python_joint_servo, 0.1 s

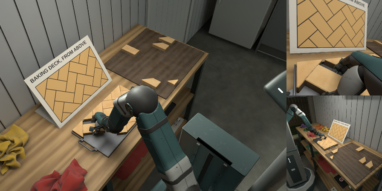R joints 96 35 123 -24 37, 31 -549 26, 33 -27 -90, -57 -82 4, 47, tips 15 14 124, 21 77 125, 4 77 125. Torso joints 639. Base. Camera 392 109 1114, -48 -44 -76, -70 71 3
arm.servo_j([1.681, 0.616, 2.141, -0.415, 0.637])
arm.gripper.move(0.047)
arm.move_thumb(0.015, 0.014, 0.124)
arm.move_index(0.021, 0.077, 0.125)
arm.move_middle(0.004, 0.077, 0.125)
torso.move(0.639)
base.move(0.000, 0.000, 0.000)

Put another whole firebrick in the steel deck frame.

arm.servo_j([1.684, 0.622, 2.140, -0.421, 0.636])
arm.gripper.move(0.033)
arm.move_thumb(0.018, 0.039, 0.119)
arm.move_index(0.020, 0.061, 0.122)
arm.move_middle(0.004, 0.068, 0.123)
